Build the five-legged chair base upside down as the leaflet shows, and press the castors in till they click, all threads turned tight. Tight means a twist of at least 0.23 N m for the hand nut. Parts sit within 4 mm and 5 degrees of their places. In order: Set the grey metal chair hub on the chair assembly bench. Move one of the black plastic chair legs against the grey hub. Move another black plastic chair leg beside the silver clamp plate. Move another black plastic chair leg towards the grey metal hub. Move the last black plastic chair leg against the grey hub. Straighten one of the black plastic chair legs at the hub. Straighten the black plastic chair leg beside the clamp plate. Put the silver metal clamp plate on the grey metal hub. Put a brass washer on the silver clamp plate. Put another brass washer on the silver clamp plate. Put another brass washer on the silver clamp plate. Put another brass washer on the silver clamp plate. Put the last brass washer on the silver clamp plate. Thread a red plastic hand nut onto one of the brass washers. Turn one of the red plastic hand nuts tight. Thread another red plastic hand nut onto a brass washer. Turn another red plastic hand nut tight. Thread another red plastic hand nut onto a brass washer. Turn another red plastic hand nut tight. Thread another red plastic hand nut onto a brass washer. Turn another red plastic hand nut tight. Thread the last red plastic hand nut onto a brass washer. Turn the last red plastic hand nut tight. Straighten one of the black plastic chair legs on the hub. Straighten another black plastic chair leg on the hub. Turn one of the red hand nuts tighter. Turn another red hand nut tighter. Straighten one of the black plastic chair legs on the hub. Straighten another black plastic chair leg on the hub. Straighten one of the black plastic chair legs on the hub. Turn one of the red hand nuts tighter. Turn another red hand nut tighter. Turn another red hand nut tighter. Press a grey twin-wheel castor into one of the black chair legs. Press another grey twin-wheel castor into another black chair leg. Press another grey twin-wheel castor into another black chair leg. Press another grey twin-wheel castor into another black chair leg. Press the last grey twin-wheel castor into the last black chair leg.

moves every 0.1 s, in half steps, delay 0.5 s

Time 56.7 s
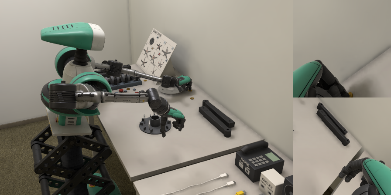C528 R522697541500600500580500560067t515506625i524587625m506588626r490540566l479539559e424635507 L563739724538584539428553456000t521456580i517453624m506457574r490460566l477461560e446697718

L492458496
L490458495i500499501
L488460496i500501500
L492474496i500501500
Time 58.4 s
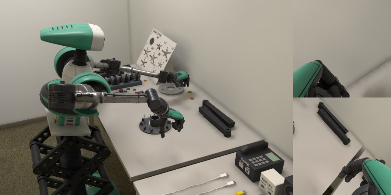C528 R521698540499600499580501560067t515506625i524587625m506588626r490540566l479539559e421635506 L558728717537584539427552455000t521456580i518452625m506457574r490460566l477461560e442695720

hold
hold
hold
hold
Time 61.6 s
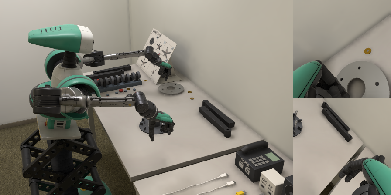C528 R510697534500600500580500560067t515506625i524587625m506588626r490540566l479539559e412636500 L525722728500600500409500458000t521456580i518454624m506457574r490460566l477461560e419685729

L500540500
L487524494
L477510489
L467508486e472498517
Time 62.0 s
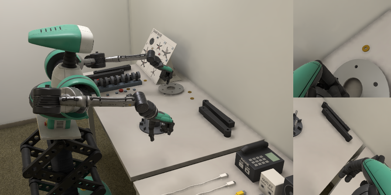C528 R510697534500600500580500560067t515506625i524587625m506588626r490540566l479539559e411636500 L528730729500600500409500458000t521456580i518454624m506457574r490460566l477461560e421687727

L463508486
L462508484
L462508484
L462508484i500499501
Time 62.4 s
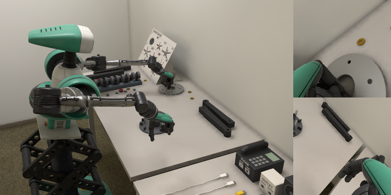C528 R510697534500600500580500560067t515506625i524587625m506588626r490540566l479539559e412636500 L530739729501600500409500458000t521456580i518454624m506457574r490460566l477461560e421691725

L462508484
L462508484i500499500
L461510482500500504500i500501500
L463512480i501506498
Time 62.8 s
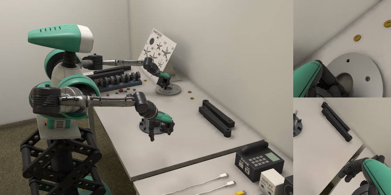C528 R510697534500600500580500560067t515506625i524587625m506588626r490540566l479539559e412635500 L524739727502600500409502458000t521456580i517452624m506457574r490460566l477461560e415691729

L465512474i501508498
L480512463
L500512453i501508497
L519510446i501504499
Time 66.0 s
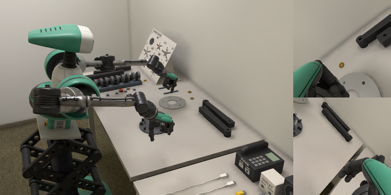C528 R510697534500600500580500560067t515506625i524587625m506588626r490540566l479539559e411636500 L530717677500600500409501458000t521456580i518452624m506457574r490460566l477461560e437686713

Re499542481
R499498498e499544481
R504500505t500503500i500496500m500496500e507538485 L493500505
R520504525500502500500t500504500i500495500m500495500e530520489 L475496518500502500500
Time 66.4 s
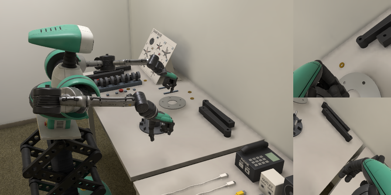C528 R510697534500600500580500560067t515506625i524587625m506588626r490540566l479539559e411636500 L530717677500600500409500458000t521456580i518452624m506457574r490460566l477461560e437686713

R537510548500504500500t500504500i500495500m500495500 L452490532500504500500
R553514570500506500500t500504500i500495500m500495500 L431484549498506501500
R563518583499508498500t500504500i500497500 L417484558498508501500
R567518588501508497500t500504500 L409482561500508500500
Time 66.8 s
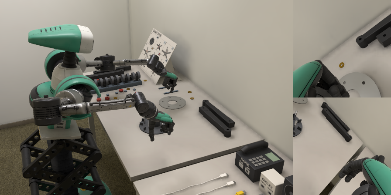C528 R510697534500600500580500560067t515506625i524587625m506587626r490540566l479539559e411644496 L529717677500600500409500458000t521456580i518452624m506457574r490460566l477461560e437686713

R567518588501508497500t500504500i500498500m500497499 L409480561500508500500
R569518588501508497500t500499500i500499500m501500500 L409480561498508501500
R570516587501510497500t500501500 L408482562499508503500e393474546
R570516587501510497500i500501500m500501500 L408482564501508502500
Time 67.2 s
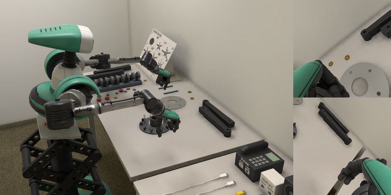C528 R517699543499600500582501558056t515510625i524581625m506582626r490540566l479539559e422646494 L520715683500600500408500460000t521456580i518452624m506457574r490460566l477461560e429687721

R570516585501510497500t500501500 L408480564501508502500
R570516585501510497500e598606581 L408480564498510501500
R570516587501510497500e586574590 L408480564498510501500
R569518590499508498500 L406480564500508500500
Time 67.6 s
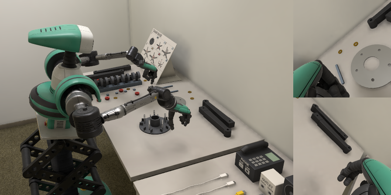C528 R533704563499600500585501553050t515514625i524579625m506579625r490540566l479539559e445656496 L499711697501600500406501466000t521456580i518452624m506457574r490460566l477461560e409686733

R569520590499508498500 L406480562500508500500
R569520590499508498500 L406480562499508503500
R569520588499508498500 L408478564500508500500e385436448
R569520588501508497500 L408480564500508500500
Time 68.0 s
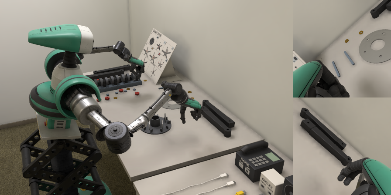C528 R548708582499600500588501547050t515514625i524579625m506579625r490540566l479539559e468681508 L480708710501600500404501473000t521456580i518452624m506457574r490460566l477461560e384678740

R569520588501508497500 L408482564500508500500
R566518587499508498500 L406482562499508503500
R561518580499506498500 L408482562498508501500
R549514563499504498500 L411482560500508500500
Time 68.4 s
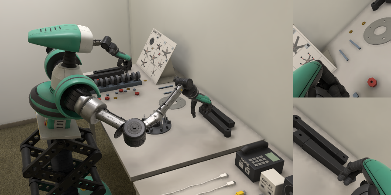C528 R561712598499600500591501542050t515514625i524579625m506579625r490540566l479539559e483690529 L463705721500600500403500478000t521456580i518452624m506457574r490460566l477461560e356664736

R533510543500504496500 L417484554501508502500e456510456
R518504519 L434486541501506502500
R506500504 L455490529
L480496514501502502500
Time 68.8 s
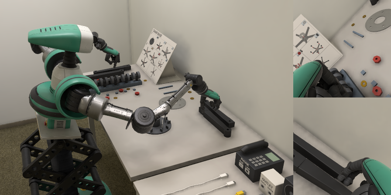C528 R576716619498600500593502537050t515514625i524579625m506579625r490540566l479539559e492690552 L441701736500600500401500484000t521456580i518452624m506457574r490460566l477461560e336654722

R502500499500500500500
R502500499 L500500500
hold
R499504498t500504500i500496500m500496500
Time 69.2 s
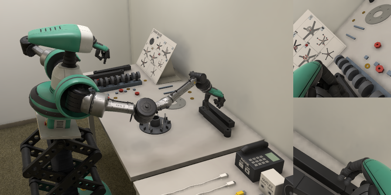C528 R582718626500600500594500535050t515514625i524579625m506579625r490540566l479539559e494686566 L426697746501600500401501489000t521456580i518452624m506457574r490460566l477461560e326655712

R502524493t500505500i500495500m500495500
R502542489500498500500t500505500i500495500m500495500
R504552488t500505499
R503552490500498500500t500500499m500499500
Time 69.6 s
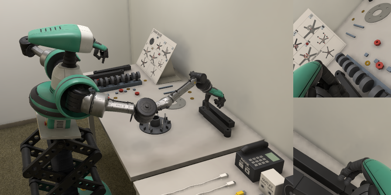C528 R583718626500600500594500535050t515514625i524579625m506579625r490540566l479539559e494686566 L425697747500600500401500489000t521456580i518452624m506457574r490460566l477461560e325655711

R502544493t500499500
R501536497t500499501
R500530500
R498526501t500501500
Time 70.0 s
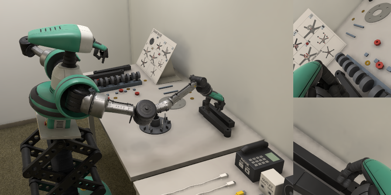C528 R583723625500600500594500535041t515519625i524575626m506575625r490540566l479539559e493688565 L424697747500600500401500489000t521456580i518452624m506457574r490460566l477461560e325655711

R497518499
hold
hold
Rt500501500i500498500
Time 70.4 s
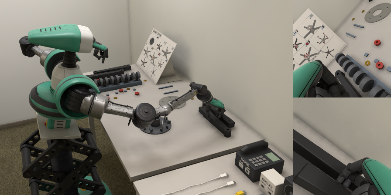C528 R584732623500600500593500536040t515519624i524574626m506574625r490540566l479539559e492692565 L425697747500600500401500489000t521456580i518452624m506457574r490460566l477461560e325655711

Rt500507500i500493500m501495501
Rt500505500i500494500m500490501
Rt500505500i500501500
Rt500501500i500499500m500499500
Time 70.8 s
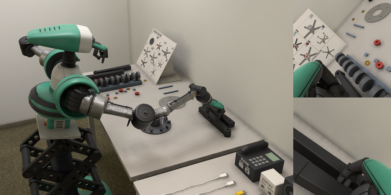C528 R584734624502600501593498536039t515520624i524574626m506574625r490540566l479539559e492693565 L424697747500600500401500489000t521456580i518452624m506457574r490460566l477461560e325655711

Rt501515496i499491498m500495497r500501499l500500499
Rt503528491i498484496m500490495r500500497l501500497
Rt504534486i498483494m499485493r500500497
Rt504532487r500500497l501501497
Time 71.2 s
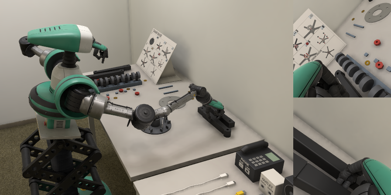C528 R584734624502600501593498536030t515525624i524569626m506569626r490540566l479539559e492693565 L424697747500600500401500489000t521456580i518452624m506457574r490460566l477461560e325655711

Rt504533488i498482495m499484494r500500497
Rl500500498
Rt503533487r500500497l500500498
Rt503532488i497483495m500485494l500500498
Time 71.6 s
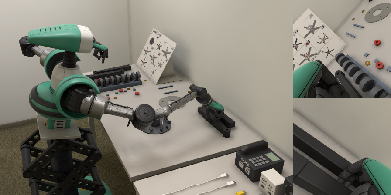C528 R583736623500600500593500536027t515527624i524568625m506568625r490540564l479539557e492693565 L424697747500600500401500489000t521456580i518452624m506457574r490460566l477461560e325655711

Rt503530489i498484495m500486494r500501497l500501498
Rt503528490i498485495m500487495l500501498
hold
Rt503527491r500501499l500501499
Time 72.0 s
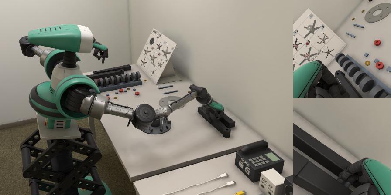C528 R583736623500600500593500536026t515527624i524567626m506567625r490540560l479540555e492693565 L425697747500600500401500489000t521456580i518452624m506457574r490460566l477461560e325655711

Rl500501499
hold
R500492500t503528490r500501499
R500482500
R500462500t503529489r499501499
R500444500e510476492
R500430500e511470494
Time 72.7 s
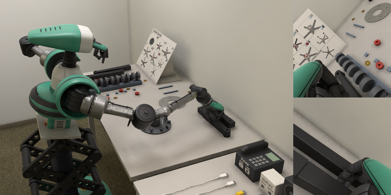C528 R583736623500600500593500536026t515526624i524567625m507567625r490542557l478542551e492693565 L425697747500600500401500489000t521456580i518452624m506457574r490460566l477461560e325655711

R499426498e508468499
R498430501t503530489i498484495m499486494
R498446501
R498468501
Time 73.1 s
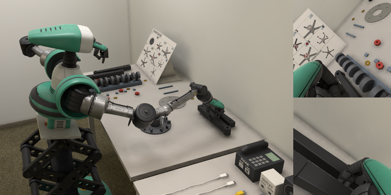C528 R583731624500600500593500536026t515527624i524567625m507567625r490542556l478542551e492692565 L425697747500600500401500489000t521456580i518452624m506457574r490460566l477461560e325655711

hold
hold
hold
R477494483499496498500
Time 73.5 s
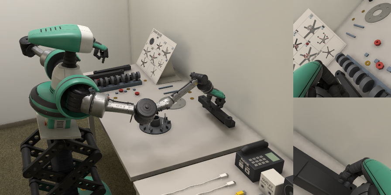C528 R583717623500600500593500536026t515527624i524567625m507567625r489543556l478542551e494686564 L425697747500600500401500489000t521456580i518452624m506457574r490460566l477461560e325655711

R450492467497492499500
R426492448497490499500
R412490441499486498500
R404490435497484499500e462518386
R400490437497484499500e457504390
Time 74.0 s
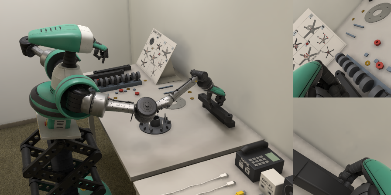C528 R583715624500600500593500536026t515527624i524567625m507567625r489543556l478542551e494684565 L425697747500600500401500489000t521456580i518452624m506457574r490460566l477461560e325655711

R401490439498486501500e451496396
R403492438498486501500e446486400
R404492437496484501500
R408494442496484501500
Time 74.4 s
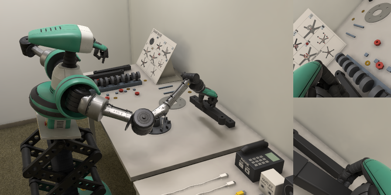C528 R570713615502600499590499543026t515527624i524567625m507567625r489543556l478542551e490691546 L425697747500600500401500489000t521456580i518452624m506457574r490460566l477461560e325655711

R425492453498488501500
R445494467498492501500
R472496483 L500500500
R492500495
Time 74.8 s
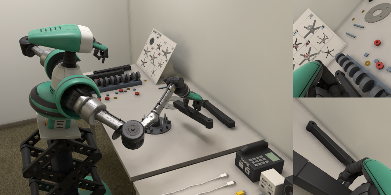C528 R552712604503600499586498551026t515527624i524567625m507567625r489543556l478542551e480691524 L425697747500600500401500489000t521456580i518452624m506457574r490460566l477461560e325655711

hold
hold
R500514494501498504500
R502532489500496506500
